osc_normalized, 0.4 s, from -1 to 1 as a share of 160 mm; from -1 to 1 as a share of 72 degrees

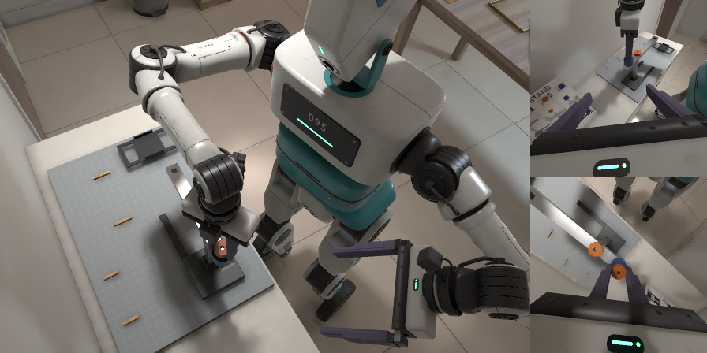R 430 28 292, 0 0 -100, -32 95 0, 32. L 362 247 379, 37 -64 -67, -84 -54 5, 128. Base. Camera 642 301 1095, -41 -35 -84, -72 70 6

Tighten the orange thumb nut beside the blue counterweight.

[-0.001, 0.004, -0.001, 0.000, 0.003, -0.633, 0.69, 0.000, 0.000, 0.000, 0.000, 0.000, 0.000, -1.00, 0.000, 0.000, 0.000]
